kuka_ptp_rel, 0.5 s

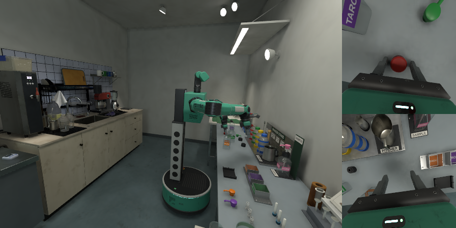R joints 105 69 -107 124 -100 76 -124, 516 -329 219, 26 0 -96, 0 -100 0, 64. L joints 48 71 -81 131 47 -72 72, 407 316 14, 20 2 -98, 11 -99 0, 64. Torso joints 637. Base. Camera 230 -1617 605, -26 94 -20, 96 28 4

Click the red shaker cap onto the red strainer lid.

L: PTP_REL {A1 -0.06, A2 0.07, A3 -0.01, A4 -0.05, A5 -0.03, A6 0.18, A7 -0.04}
L: GRIP(32.0)
